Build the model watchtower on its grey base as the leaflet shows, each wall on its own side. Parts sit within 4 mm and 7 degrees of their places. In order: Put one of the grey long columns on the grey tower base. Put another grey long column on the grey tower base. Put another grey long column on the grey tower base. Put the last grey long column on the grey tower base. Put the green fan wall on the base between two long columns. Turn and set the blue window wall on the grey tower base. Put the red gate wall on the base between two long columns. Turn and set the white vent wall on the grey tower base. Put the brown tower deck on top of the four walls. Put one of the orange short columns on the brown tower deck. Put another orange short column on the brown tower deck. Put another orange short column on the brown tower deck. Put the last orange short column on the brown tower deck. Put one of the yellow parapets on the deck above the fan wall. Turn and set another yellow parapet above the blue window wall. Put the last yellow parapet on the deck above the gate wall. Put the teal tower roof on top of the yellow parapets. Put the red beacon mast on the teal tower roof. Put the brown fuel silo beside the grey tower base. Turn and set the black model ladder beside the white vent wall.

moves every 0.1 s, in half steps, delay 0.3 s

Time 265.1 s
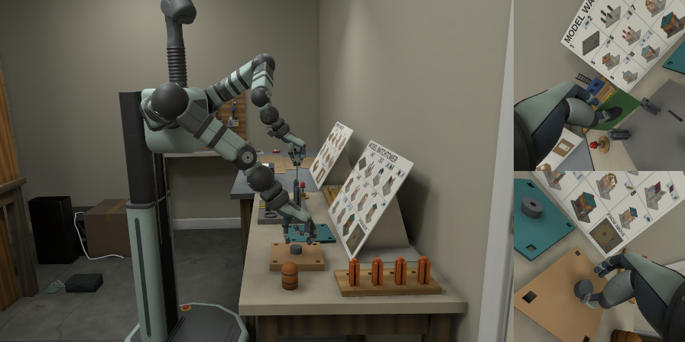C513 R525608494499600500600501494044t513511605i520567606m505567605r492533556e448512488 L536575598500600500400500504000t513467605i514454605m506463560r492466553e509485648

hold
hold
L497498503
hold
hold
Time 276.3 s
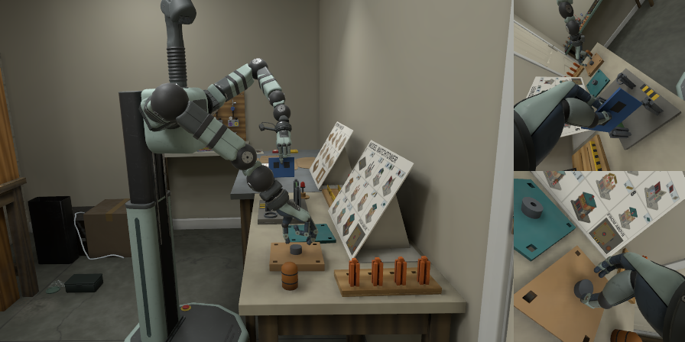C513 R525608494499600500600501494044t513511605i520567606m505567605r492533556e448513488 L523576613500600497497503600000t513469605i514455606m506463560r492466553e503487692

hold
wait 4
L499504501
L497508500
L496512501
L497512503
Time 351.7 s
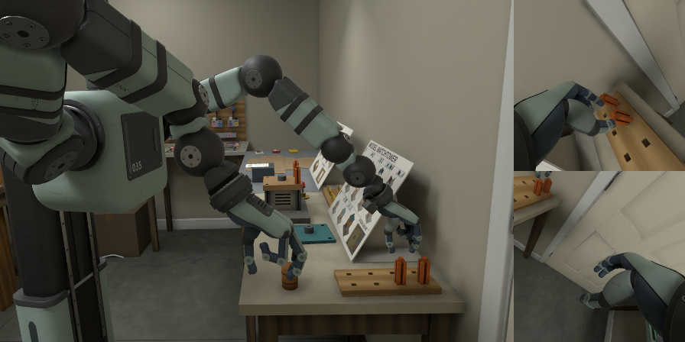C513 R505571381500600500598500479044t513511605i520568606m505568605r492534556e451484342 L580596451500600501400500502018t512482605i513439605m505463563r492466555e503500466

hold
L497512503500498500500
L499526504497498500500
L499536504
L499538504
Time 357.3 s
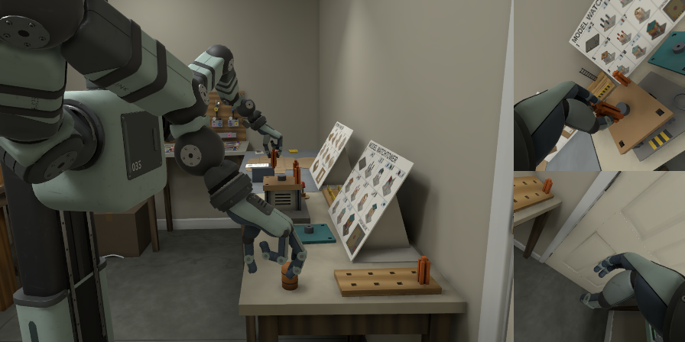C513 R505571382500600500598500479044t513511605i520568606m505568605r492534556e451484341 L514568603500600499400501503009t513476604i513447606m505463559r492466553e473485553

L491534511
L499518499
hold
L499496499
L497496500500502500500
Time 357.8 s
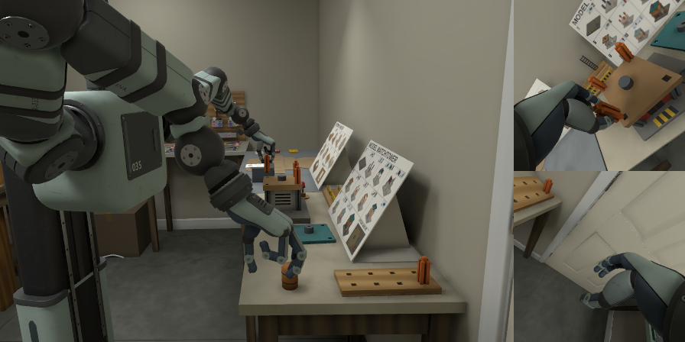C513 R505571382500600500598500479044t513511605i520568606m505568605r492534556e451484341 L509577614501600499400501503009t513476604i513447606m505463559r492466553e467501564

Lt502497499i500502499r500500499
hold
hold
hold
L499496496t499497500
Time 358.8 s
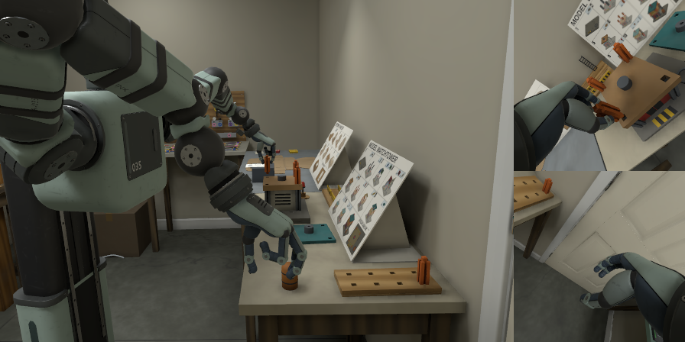C513 R505571382500600500598500479044t513511605i520568606m505568605r492534556e451484341 L509576614500600499400500504009t513476605i513447605m505463559r492466552e467500564

hold
hold
hold
hold
hold
L496498499
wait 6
L497502500500496500500
L497506500500492500500
L497508500499492501500
L497508500499492501500
L497508500
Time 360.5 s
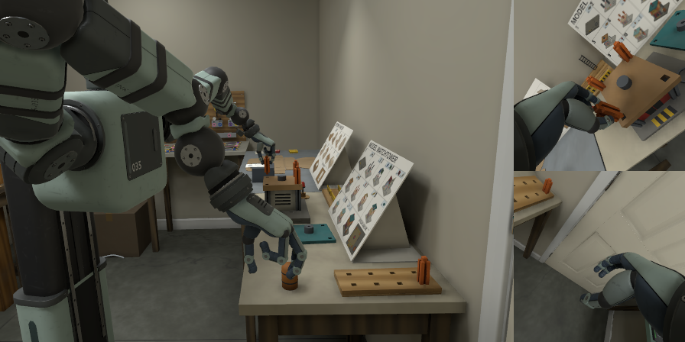C513 R505571382500600500598500479044t513511605i520568606m505568605r492534556e451484341 L509577614500600499400500501009t513476605i513446605m505463559r492466552e467500564

L499506499
L499506499
L497508500
L497508500
L497508497
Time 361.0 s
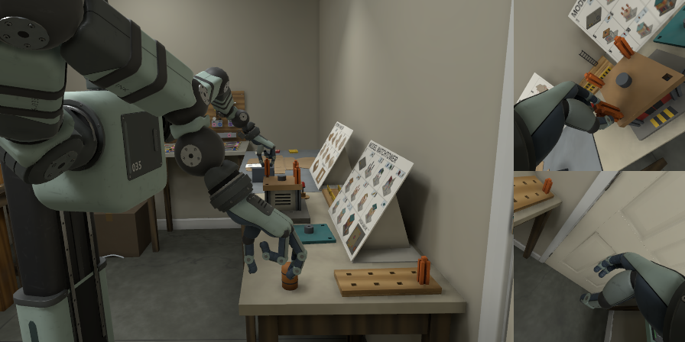C513 R505571382500600500598500479044t513511605i520568606m505568605r492534556e451484341 L509579614500600498400500497009t513476605i513446605m505463559r492466552e468501564

L497506497
L497504497
hold
hold
L497500500
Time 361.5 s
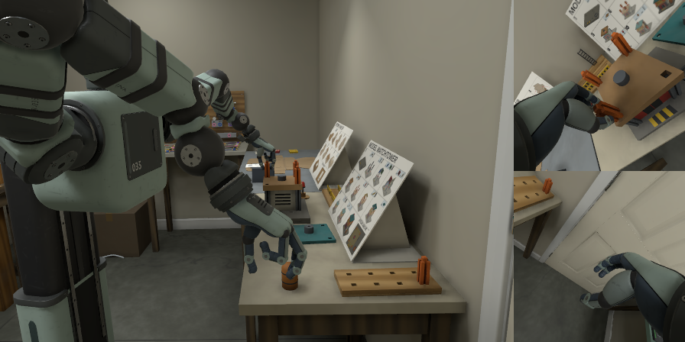C513 R505571382500600500598500479044t513511605i520568606m505568605r492534556e451484341 L509582614500600498400500497009t513476605i513447605m505463559r492466552e468502564

hold
Li500502500
Lt500499500i500501500
L499496499t500501500i500499500
hold
Lt500501500i500499500
Lt500501500i500499500
Lt500503500i500497500
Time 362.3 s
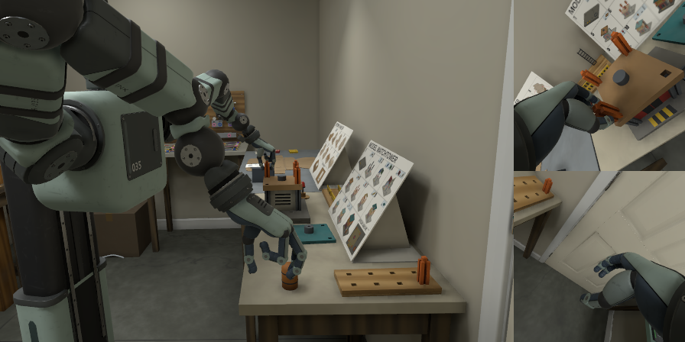C513 R505571382500600500598500479044t513511605i520568606m505568605r492534556e451484341 L509582614500600498400500497010t513477605i513446605m505463559r492466552e468502564

L497496497t500505500i500495500m500500501r500500501
L497490497m500500502r500500502
L496474499t500502500r500500502
L497454497i500498500r500500502
L499430496m500500501
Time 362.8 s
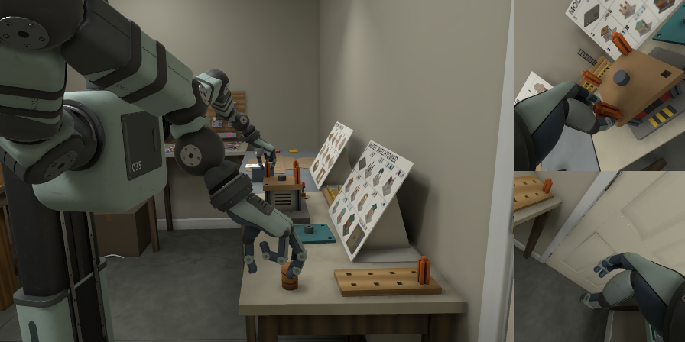C513 R505571382500600500598500479044t513511605i520568606m505568605r492534556e451484341 L509582614500600498400500497014t513480605i513443605m505463559r492466553e468502564

L503416489
L516428459
L532452430
L542478412
L547494405500502500500
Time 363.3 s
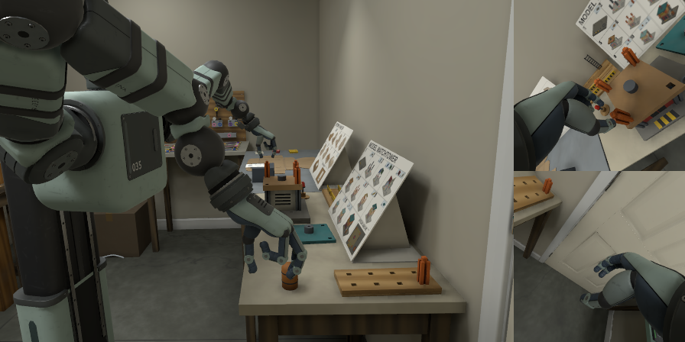C513 R505571382500600500598500479044t513511605i520568606m505568605r492534556e451484341 L509568613500600498400500497018t513482605i513439605m505463562r492466555e468494561

L545502403
L544502404
L544500404
L545500403500502500500
L545500403
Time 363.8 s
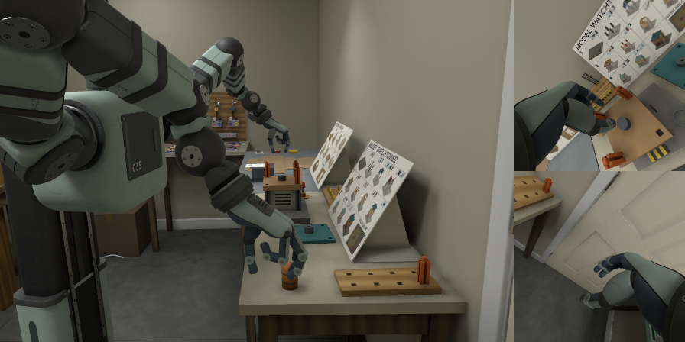C513 R505571382499600500598501479044t513511605i520568606m505568605r492534556e451484342 L522562588500600499400500498018t513482605i513439605m505463562r492466555e485479538

L545500406
L545500406
L544500404
L544500404
L545500406
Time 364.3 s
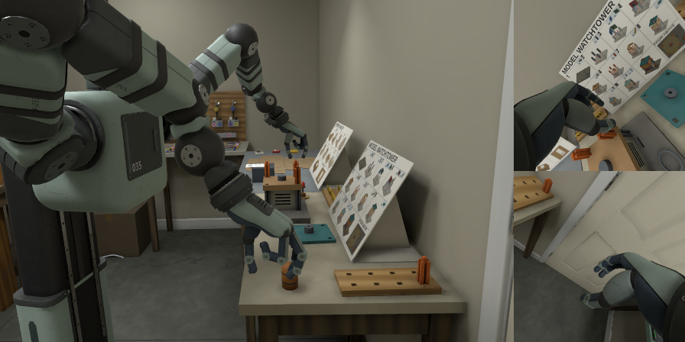C513 R505571382500600500598500479044t513511605i520568606m505568605r492534556e451484342 L534562565500600499400500498018t513482605i513439605m505463562r492466555e492475521

L545500406501502499500
L547500405e510512415
L545500406
L545500406
L545500406
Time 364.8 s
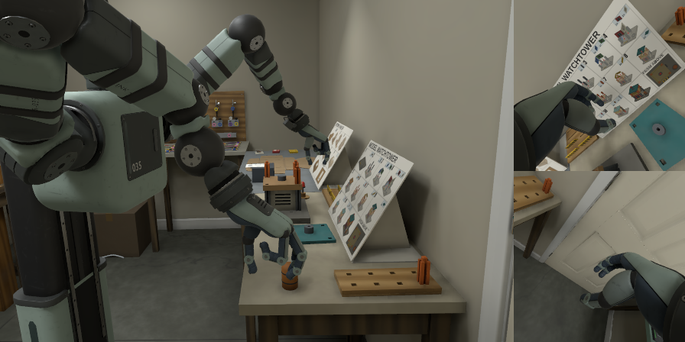C513 R505571381500600500598500479044t513511605i520568606m505568605r492534556e451484342 L549563536500600499400500499018t513482605i513439605m505463562r492466555e496474494

L547500407
L545500406500502500500
L545502406e492510460
L547502407e490498481
L547500407e494494497
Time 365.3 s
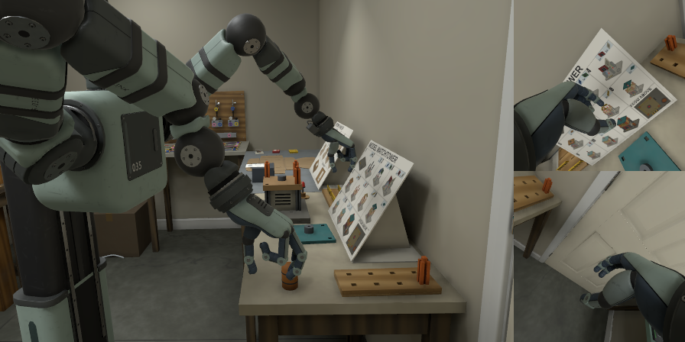C513 R505571381500600500598500479044t513511605i520568606m505568605r492534556e451484342 L562563510500600499400500500018t513482605i513439605m505463562r492466555e495478475

L545500409e500498503
L545498409e507506507
L544500407e514514506
L545500406e520530492
L547500407
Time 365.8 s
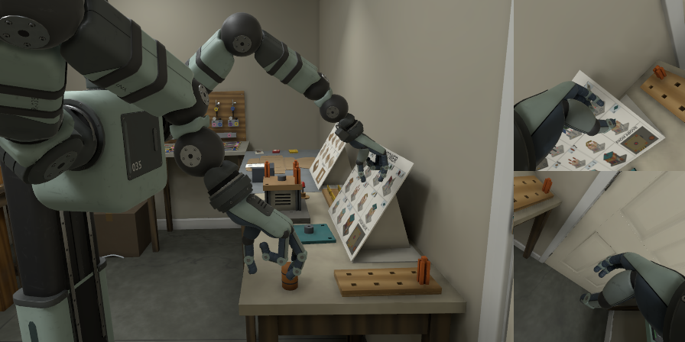C513 R505571381500600500598500479044t513511605i520568606m505568605r492534556e451483342 L574564487500600499400500500018t513482605i513439605m505463562r492466555e493477473

L545506409501502499500
L539522417
L532544430
L519572459
L506594489
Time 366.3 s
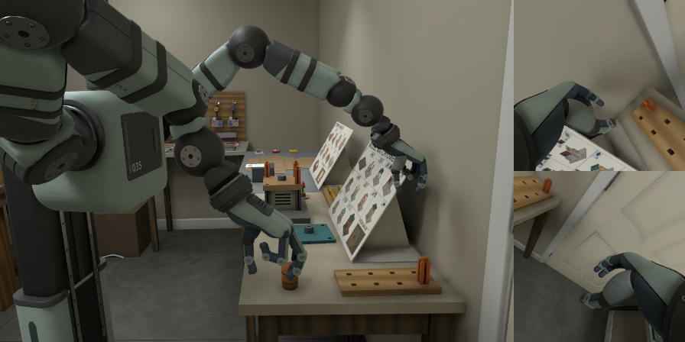C513 R505571381500600500598500479044t513511605i520568606m505568605r492534556e451484342 L589565459500600500400500501018t513482605i513439605m505463562r492466555e499489468

L499596501
L497588503
L499566504499500499500
L497544503
L497520503
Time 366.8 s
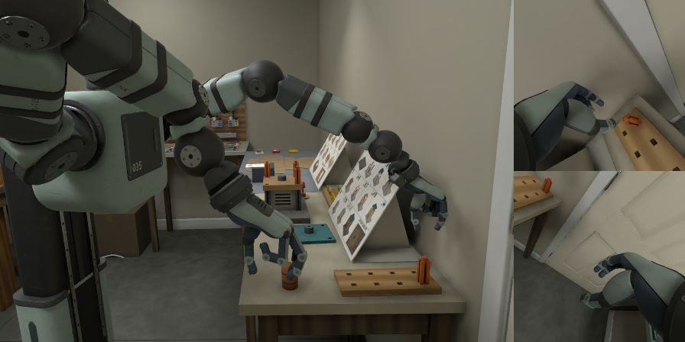C513 R505571381500600500598500479044t513511605i520568606m505568605r492534556e451484342 L593587451500600500400500501018t513482605i513439605m505463562r492466555e505508466

L497504503
L497498503
hold
hold
hold
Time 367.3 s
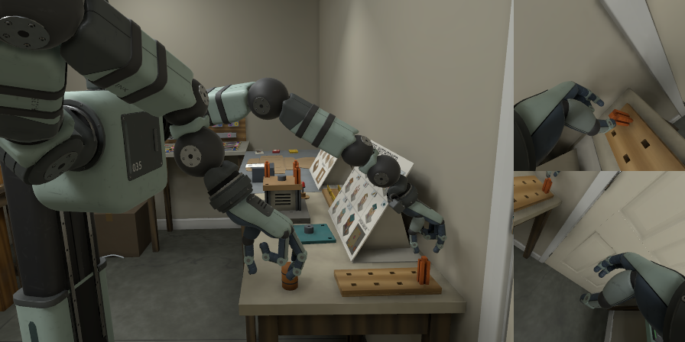C513 R505571381500600500598500479044t513511605i520568606m505568605r492534556e451484342 L593596451500600500400500501018t513482605i513439605m505463562r492466555e506512466

L499498504
L497498506
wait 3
L497520506
L496542507
L497550506
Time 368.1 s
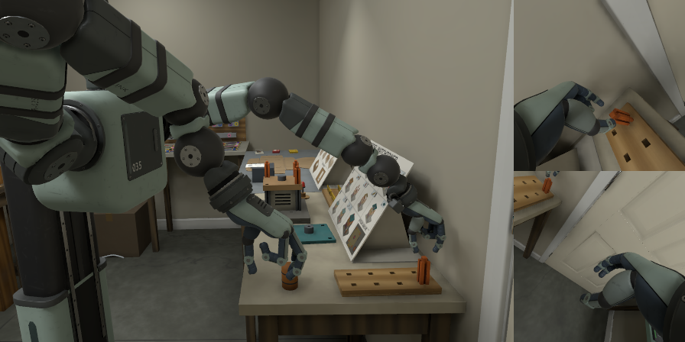C513 R505571381500600500598500479044t513511605i520568606m505568605r492534556e451484342 L593596451500600500400500501018t513482605i513439605m505463562r492466555e506512467

L500542503
L497524503
hold
L496498501
Lt500497500i500502500
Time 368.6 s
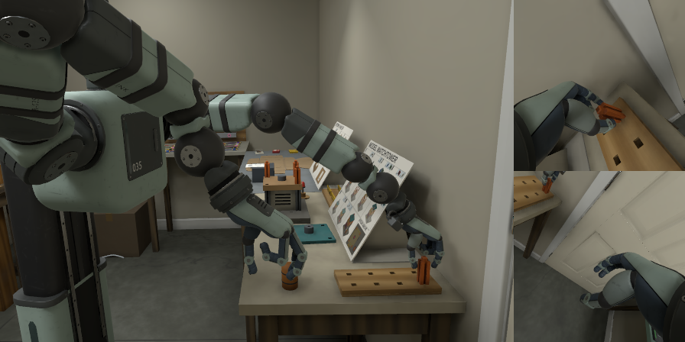C513 R505571381500600500598500479044t513511605i520568606m505568605r492534556e451484342 L593606452500600500400500501018t513482605i513439605m505463562r492466555e508520468

Lt500494500i500505500
Lt500494500
Lt500495500i500505500
Lt500495500i500505500
L497498503t500495500i500505500
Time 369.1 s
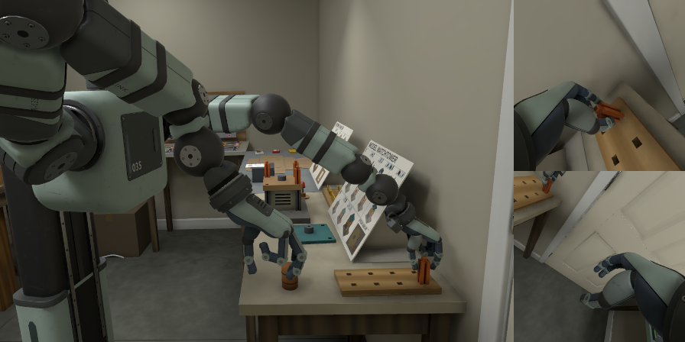C513 R505571381500600500598500479044t513511605i520568606m505568605r492534556e451484342 L593606452500600500400500501013t513478605i513442605m505463562r492466555e508520468

Lt500497499i500503499
Lm500500499r500500499
L497496503m500500498r500500498
L497478503
L499456501
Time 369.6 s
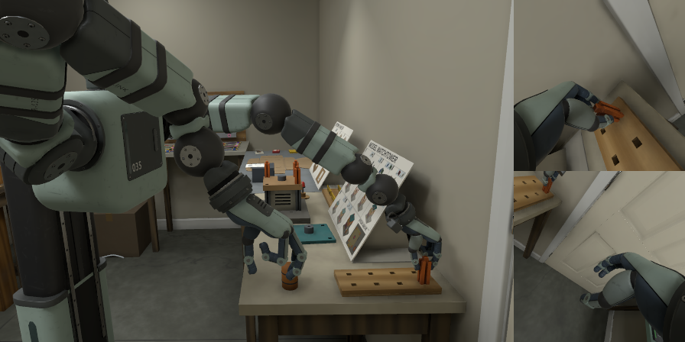C513 R505571381500600500598500479044t513511605i520568606m505568605r492534556e451484342 L593606452500600500400500501008t513475605i513445606m505463562r492466555e508520468

L497430500
L496410501
L497396503
L496394504
L487402518
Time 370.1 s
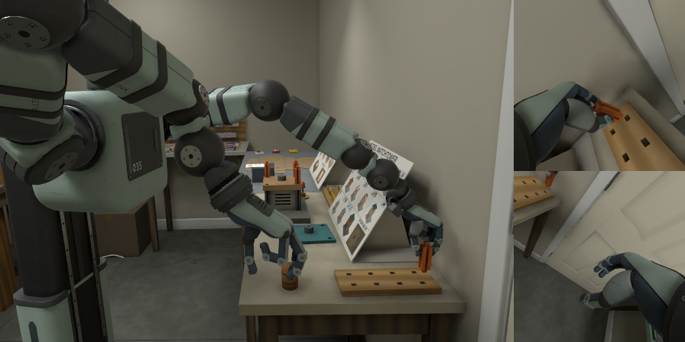C513 R505571381500600500598500479044t513511605i520568606m505568605r492534556e451484342 L593595452501600500400501501008t513475605i513445605m505463560r492466553e507513467

L475416538501500501500
L459448564
L448480584500500500500
L442498592
L443502594
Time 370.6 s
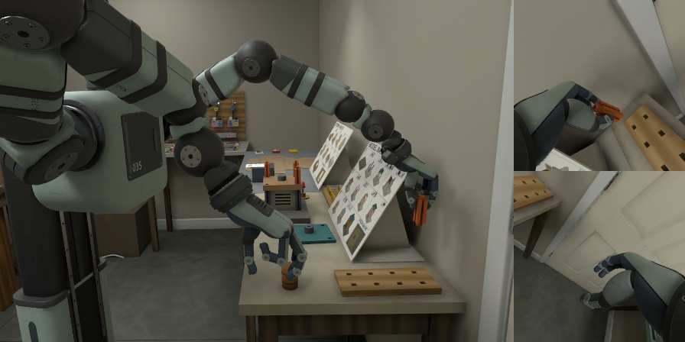C513 R505571381500600500598500479044t513511605i520568606m505568605r492534556e451484342 L589570457501600500400501501008t513475605i513445605m505463560r492466553e501492468

L443504594
L443502594
L443502591500502500500
L442502590
L442502592
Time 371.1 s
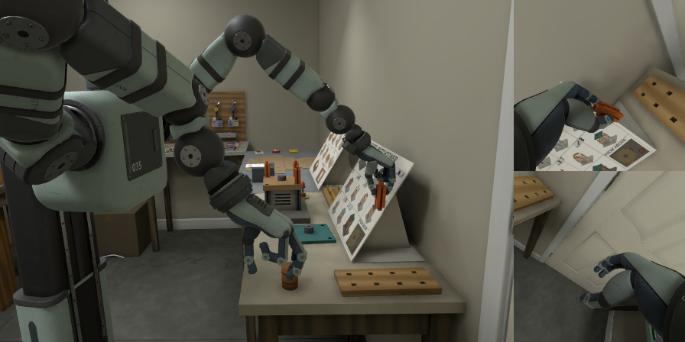C513 R505571381500600500598500479044t513511605i520568606m505568605r492534556e451484342 L572570484501600500400501501008t513475605i513445605m505463560r492466553e494476478

L442502592
L442502592
L443502591
L442502590
L441502591501502501500e492494564
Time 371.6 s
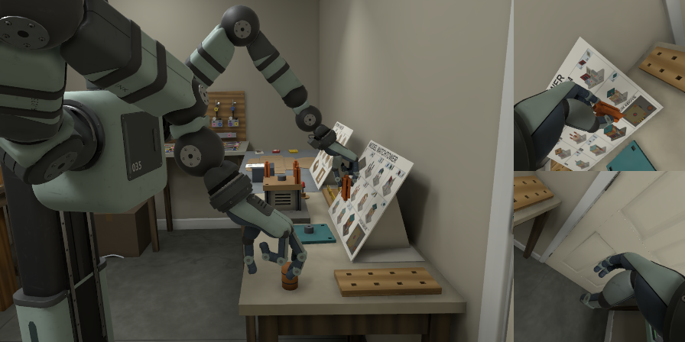C513 R505571381500600500598500479044t513511605i520568606m505568605r492534556e451484342 L556571509501600500400501502008t513475605i513446605m505463560r492466553e492469493

L442502592e491498565
L443502591e486500572
L442502590e482502573
L442500590e478504572
L441502591e475508569
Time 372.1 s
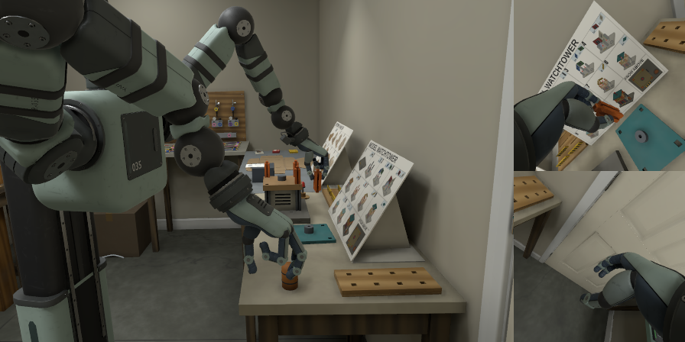C513 R505571381500600500598500479044t513511605i520568606m505568605r492534556e451484341 L542572532500600500400500503008t513475605i513446605m505463560r492466553e489468508

L441502591e474512567
L442500590e471514565
L443500588e472518563
L442502590e479524556
L443502588500500500500e486530552
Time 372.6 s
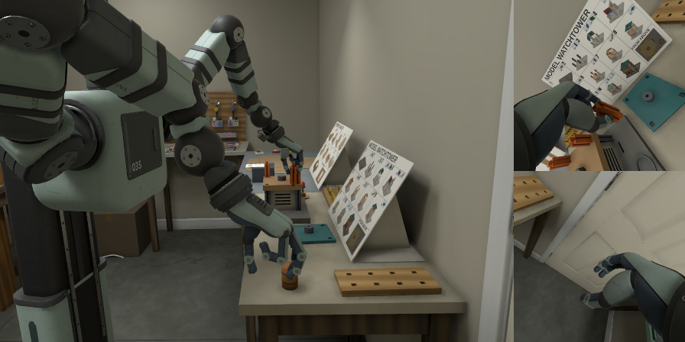C513 R505571382500600500598500479044t513511605i520568606m505568605r492534556e451484341 L527573556500600500400500503008t513475605i513446605m505463560r492466553e482469528

L446502583e495536547
L451504573500502500500e492536544
L462510553
L478514532
L488508514
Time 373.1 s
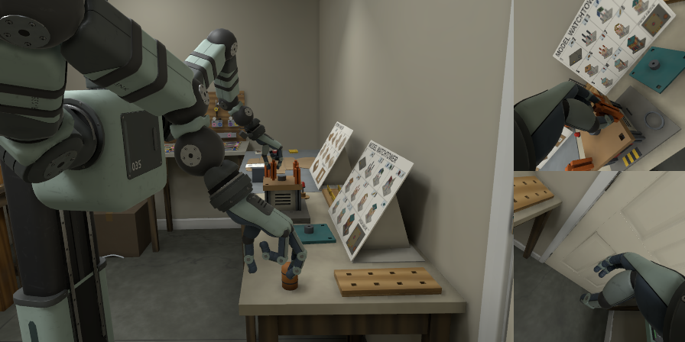C513 R505571382500600500598500479044t513511605i520568606m505568605r492534556e451484341 L512574580500600500400500503008t513475605i513446605m505463560r492466553e476475543

hold
hold
hold
L499500499
hold
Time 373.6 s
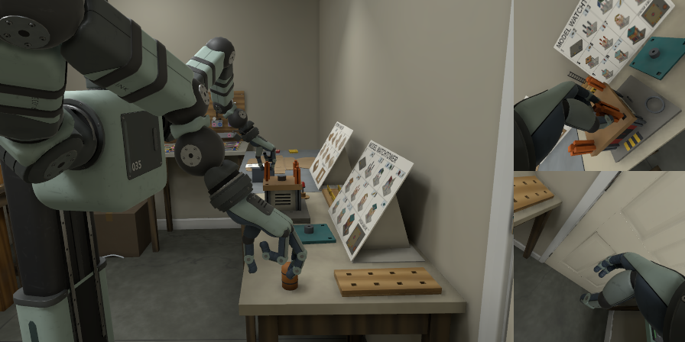C513 R505571382500600500598500479044t513511605i520568606m505568605r492534556e451484341 L508576587500600500400500504008t513475605i513446605m505463560r492466553e474480549

hold
hold
hold
hold
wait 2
L497496497
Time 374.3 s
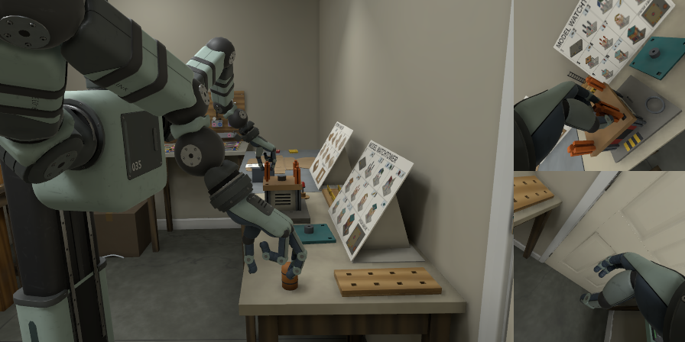C513 R505571382500600500598500479044t513511605i520568606m505568605r492534556e451484342 L508577587500600500400500504008t513475605i513446605m505463560r492466553e474480549

hold
hold
L497498497
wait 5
L497502500497502497500
L496506501497504494500e501518513
L494506503497506494500
L496506501497506494500e504520513
